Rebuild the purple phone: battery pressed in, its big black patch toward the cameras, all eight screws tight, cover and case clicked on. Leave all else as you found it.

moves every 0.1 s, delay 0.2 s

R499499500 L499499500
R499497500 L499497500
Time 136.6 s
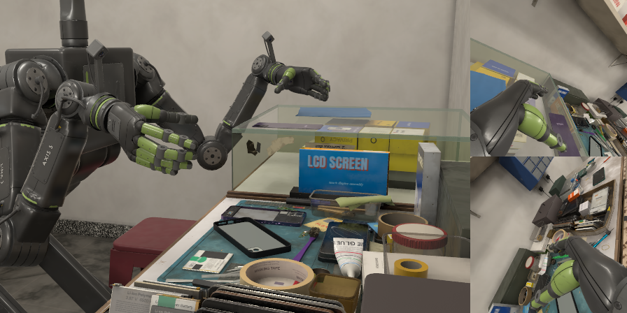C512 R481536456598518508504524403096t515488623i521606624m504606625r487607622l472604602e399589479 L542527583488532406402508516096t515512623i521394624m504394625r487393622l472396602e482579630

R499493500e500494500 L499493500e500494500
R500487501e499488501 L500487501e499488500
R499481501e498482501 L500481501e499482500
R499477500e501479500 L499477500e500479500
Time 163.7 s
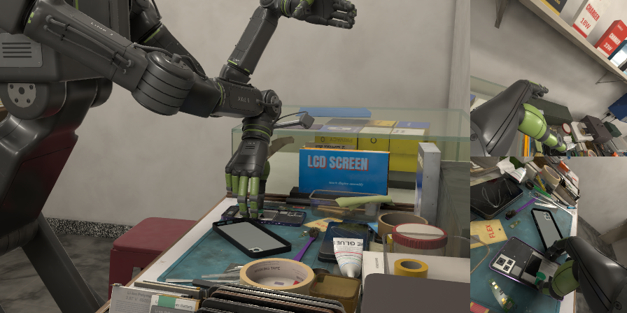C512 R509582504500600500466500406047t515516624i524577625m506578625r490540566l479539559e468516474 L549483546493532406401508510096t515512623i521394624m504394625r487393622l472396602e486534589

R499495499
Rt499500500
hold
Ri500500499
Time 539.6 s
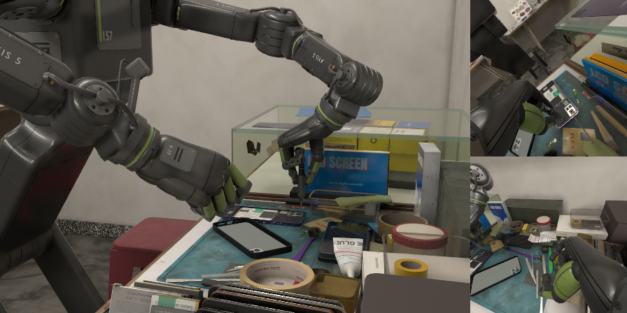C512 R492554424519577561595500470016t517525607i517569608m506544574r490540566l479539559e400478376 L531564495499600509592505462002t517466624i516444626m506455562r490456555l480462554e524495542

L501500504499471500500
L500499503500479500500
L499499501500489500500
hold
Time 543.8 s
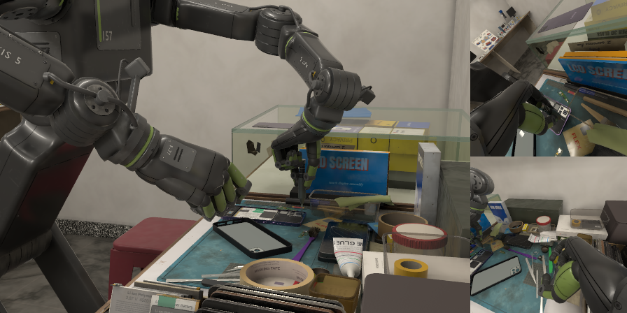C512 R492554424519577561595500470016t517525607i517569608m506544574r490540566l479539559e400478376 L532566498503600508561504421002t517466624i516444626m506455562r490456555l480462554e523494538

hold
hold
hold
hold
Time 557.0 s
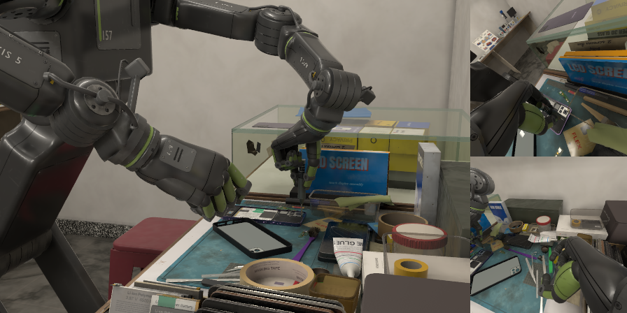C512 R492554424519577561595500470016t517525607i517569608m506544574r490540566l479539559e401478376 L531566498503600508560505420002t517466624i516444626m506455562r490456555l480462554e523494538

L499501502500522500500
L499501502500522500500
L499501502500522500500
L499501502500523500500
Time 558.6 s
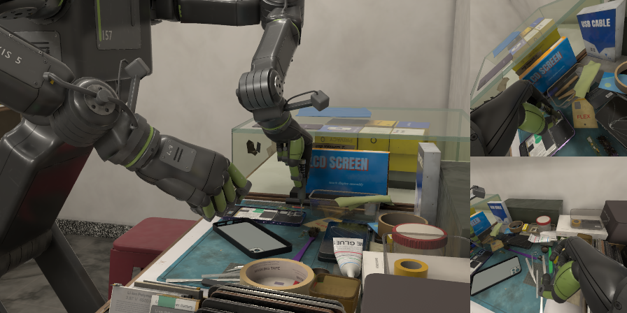C512 R492554424519577561595500470016t517525607i517569608m506544574r490540566l479539559e401478376 L532566499509600500447505415002t517466624i516444626m506455562r490456555l480462554e526483541

hold
hold
hold
hold
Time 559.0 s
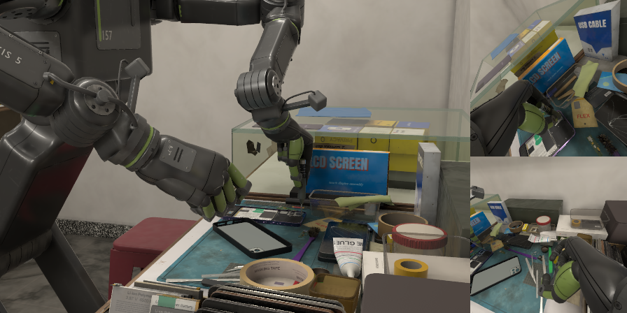C512 R492554424519577561595500470016t517525607i517569608m506544574r490540566l479539559e401478376 L532566499509600500446505416002t517466624i516444626m506455562r490456555l480462554e526482541

hold
hold
hold
hold
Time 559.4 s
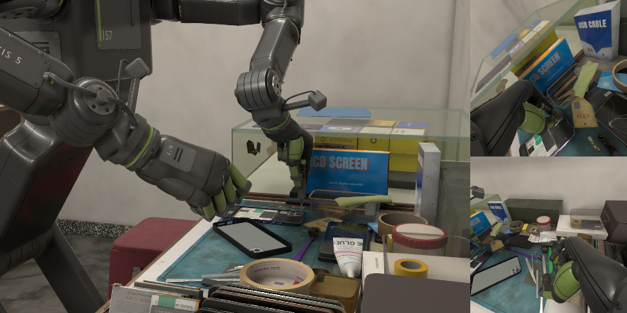C512 R492554424519577561595500470016t517525607i517569608m506544574r490540566l479539559e401478376 L532566499509600500446505416002t517466624i516444626m506455562r490456555l480462554e526482541

L499502501500506500500
L499501501500513500500
L500501502500518500500
L500502503500521500500e502499512
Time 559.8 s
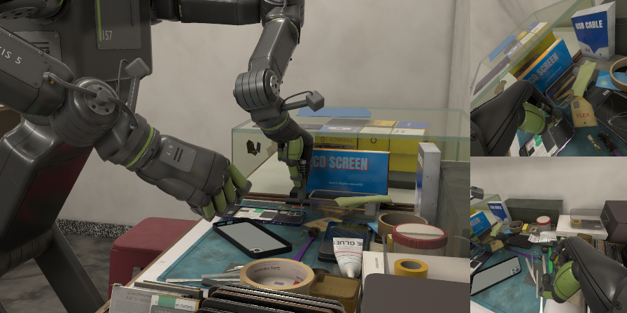C512 R492554424519577561595500470016t517525607i517569608m506544574r490540566l479539559e401478376 L532566499509600499439505421002t517466624i516444626m506455562r490456555l480462554e526481542

L500501502500522500500e503503516
L499501502500523501500
L500502502500523500500
L500501501500522500500
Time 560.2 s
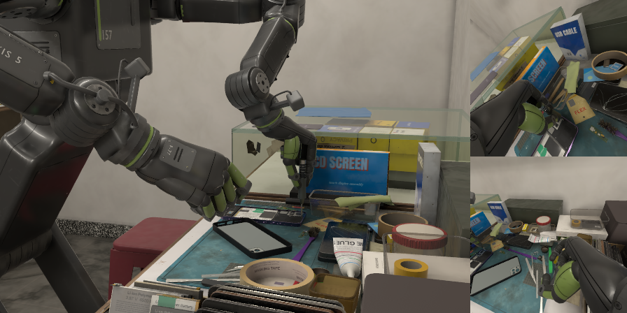C512 R492554424519577561595500470016t517525607i517569608m506544574r490540566l479539559e401477376 L532566499509600497420505440002t517466624i516444626m506455562r490456555l480462554e527481546

L499501501500523500500
L500501501500523500500
L500501501500523500500
L500501502500522500500
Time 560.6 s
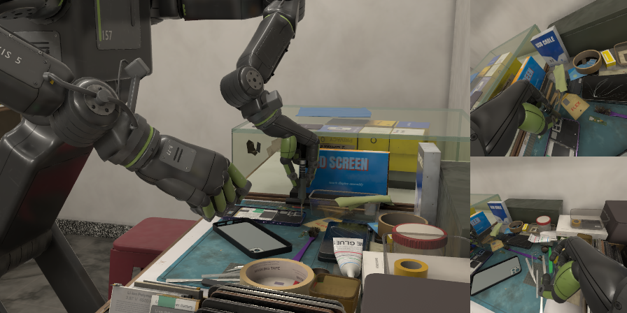C512 R492554424519577561595500470016t517525607i517569608m506544574r490540566l479539559e401478376 L532566499507600494405505470002t517466624i516444626m506455562r490456555l480462554e528477551

L500501502500522500500e500495518
L499501501500522501500e500503525
L499501501500520501500e499509528
L500501501500516500500e498510524
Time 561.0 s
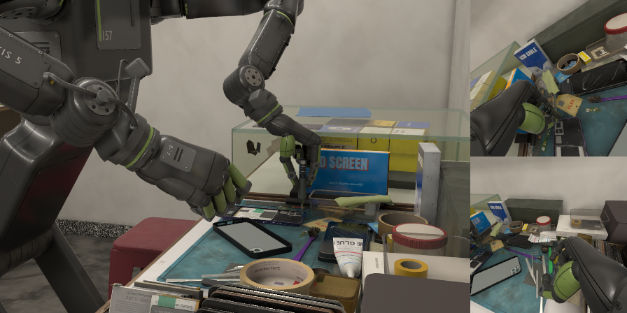C512 R492554424519577561595500470016t517525607i517569608m506544574r490540566l479539559e401478376 L533566499504600492400505506002t517466624i516444626m506455562r490456555l480462554e528474561

L499501501500510500500
L499501501
hold
hold
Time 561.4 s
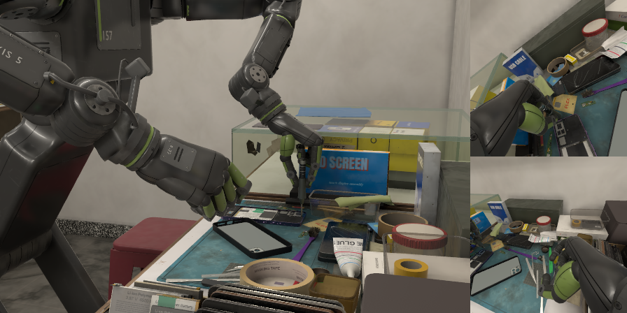C512 R492554424519577561595500470016t517525607i517569608m506544574r490540566l479539559e401478376 L533566499503600492402504521002t517466624i516444626m506455562r490456555l480462554e528476567

hold
hold
hold
hold
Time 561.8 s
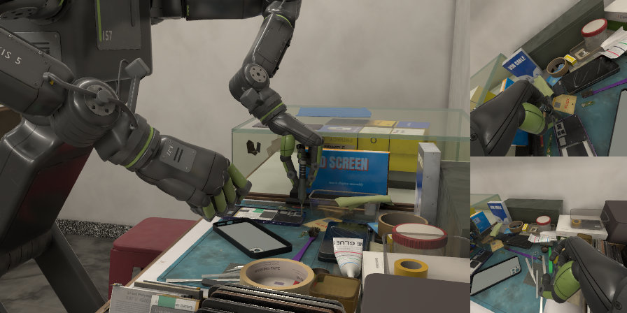C512 R492554424519577561595500470016t517525607i517569608m506544574r490540566l479539559e401478376 L533566499503600492402505521002t517466624i516444626m506455562r490456555l480462554e528476567

hold
hold
L499499502
L499497502
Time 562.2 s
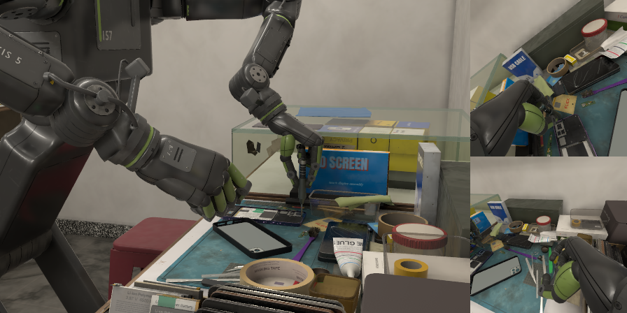C512 R492554424519577561595500470016t517525607i517569608m506544574r490540566l479539559e401478376 L533566499503600492402505521002t517466624i516444626m506455562r490456555l480462554e528476567

L499495501
L499493500500499500500
L500494501500492500500
L500496501499484499500
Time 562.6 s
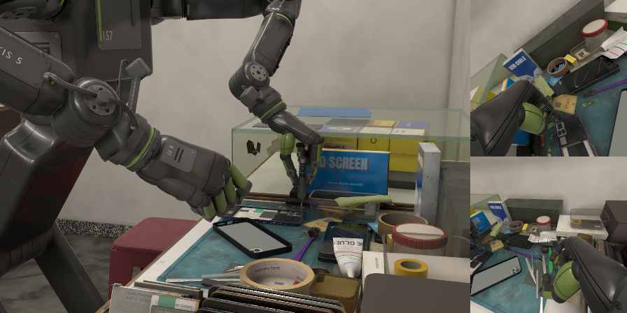C512 R492554424519577561595500470016t517525607i517569608m506544574r490540566l479539559e401478376 L533565499502600492402504521002t517466624i516444626m506455562r490456555l480462554e528475568

L500499501500475499500
L499499501500467500500
L498499501500457500500
L498498501500449500500
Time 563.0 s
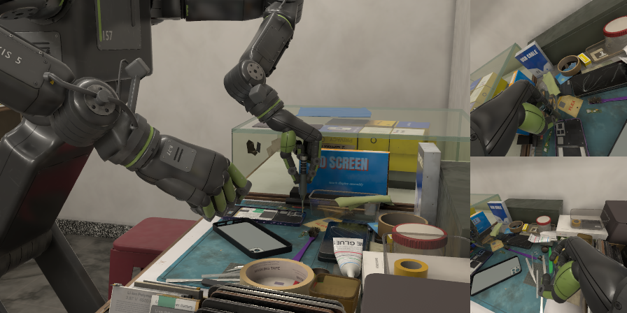C512 R492554424519577561595500470016t517525607i517569608m506544574r490540566l479539559e400478376 L533564499506600493401505486002t517466624i516444626m506455562r490456555l480462554e528479561

L497498501500446500500e496515464
L497499501500446500500e495509466
L498499500500446500500e494508469
L498499499500445500500e494502472
